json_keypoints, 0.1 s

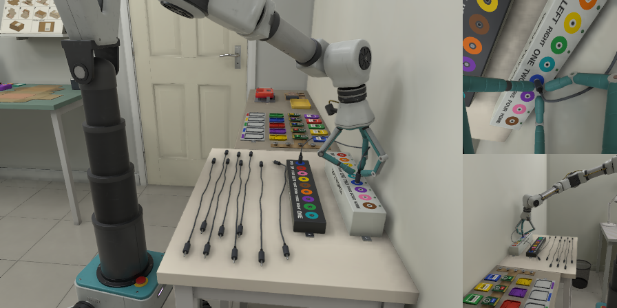R 731 -49 68, 21 4 -98, 97 15 21, 19, tips 0 -16 167, 13 8 167, -14 8 168. Base. Camera 611 -817 426, -24 90 -38, 97 25 0
{"arm": {"points": [705.7, -53.4, 185.2, 712.4, -52.0, 63.8, 749.7, -46.2, 72.1], "thumb": [0.0, -15.9, 167.2], "index": [13.4, 7.7, 167.3], "middle": [-13.9, 7.6, 167.7]}, "base": [0.0, 0.0, 0.000]}

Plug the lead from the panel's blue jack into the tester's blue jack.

{"arm": {"points": [705.6, -53.4, 187.6, 712.1, -52.0, 66.2, 749.4, -46.2, 74.4], "thumb": [0.0, -16.6, 167.3], "index": [13.0, 7.5, 167.3], "middle": [-13.7, 7.2, 167.6]}, "base": [0.0, -0.1, 0.000]}
